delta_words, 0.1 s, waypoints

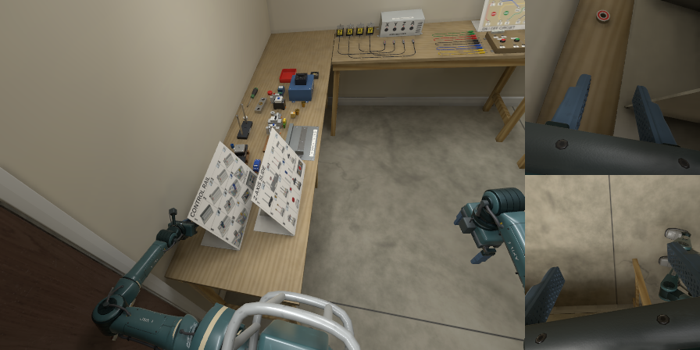R 477 799 337, 4 100 0, -6 0 -100, 110. L -475 996 595, 15 68 72, 98 -1 -19, 46. Base. Camera 1912, -12 76 63, 99 16 0

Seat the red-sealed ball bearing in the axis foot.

R left 1 L up 1 away 47 tipnear 1 cw 1 B500500500
